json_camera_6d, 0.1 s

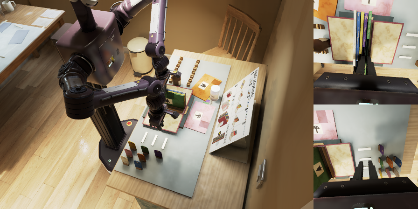R 18 106 1169, 11 61 79, -37 76 -54, 14. L 40 -74 1336, 10 61 78, -37 76 -54, 5. Base. Camera 1185, -10 -61 -79
{"right": {"position": [0.018, 0.106, 1.169], "rotation": [0.925, 0.232, -0.302, -0.366, 0.762, -0.535], "gripper": 0.014}, "left": {"position": [0.040, -0.074, 1.336], "rotation": [0.923, 0.234, -0.304, -0.369, 0.756, -0.540], "gripper": 0.005}, "base": [0.000, 0.000, 0.000]}

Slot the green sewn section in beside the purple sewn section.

{"right": {"position": [0.018, 0.106, 1.169], "rotation": [0.925, 0.232, -0.302, -0.365, 0.762, -0.535], "gripper": 0.014}, "left": {"position": [0.041, -0.075, 1.336], "rotation": [0.924, 0.234, -0.303, -0.369, 0.757, -0.539], "gripper": 0.020}, "base": [0.000, 0.000, 0.000]}
